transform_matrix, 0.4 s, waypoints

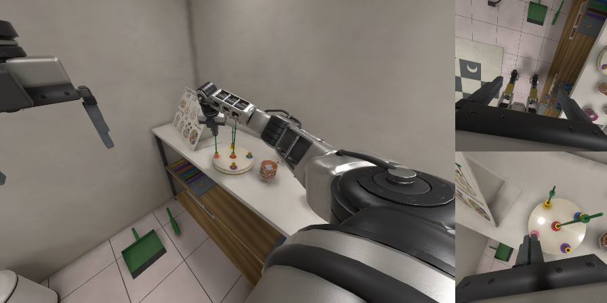R 589 -468 173, 22 -31 -93, -82 -57 0, 2. L 404 -14 373, 0 0 -100, 0 -100 0, 110. Base. Head -45 35. Camera 102 -62 504, 58 -58 -57, -71 -71 0
right matrix: 0.532 -0.819 0.216 0.589 -0.759 -0.574 -0.306 -0.468 0.375 -0.001 -0.927 0.173; gripper: 0.002
left matrix: 1.000 0.001 0.000 0.404 0.001 -1.000 0.000 -0.014 0.000 0.000 -1.000 0.373; gripper: 0.110
base: 0.000 0.000 0.000
head: -0.785 0.609

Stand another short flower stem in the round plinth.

right matrix: 0.531 -0.819 0.216 0.589 -0.760 -0.574 -0.306 -0.468 0.375 -0.002 -0.927 0.156; gripper: 0.000
